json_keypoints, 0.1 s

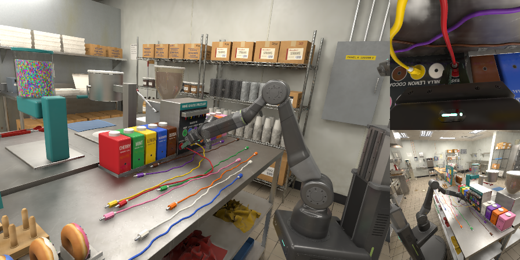R 651 -337 56, 62 -36 -70, 50 86 0, 16. Base. Camera 509 891 471, 7 -97 -25, -99 -9 7
{"arm": {"points": [577.1, -293.3, 140.2, 642.1, -352.3, 56.4, 660.4, -321.0, 56.4]}, "base": [0.0, 0.0, 0.000]}

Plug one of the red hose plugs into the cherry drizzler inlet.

{"arm": {"points": [591.2, -302.3, 139.9, 662.9, -355.6, 59.2, 673.0, -338.3, 59.2]}, "base": [-0.3, 0.1, 0.000]}
